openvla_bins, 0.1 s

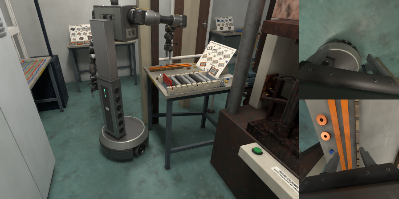R 195 -447 1976, 2 88 48, 39 43 -81, 60. L -610 -53 2181, 2 88 48, 49 -42 76, 110. Base. Camera 1549, -2 -88 -48

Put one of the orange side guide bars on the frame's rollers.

125 124 136 128 134 131 138 128 128 128 128 128 128 255 128 128 128
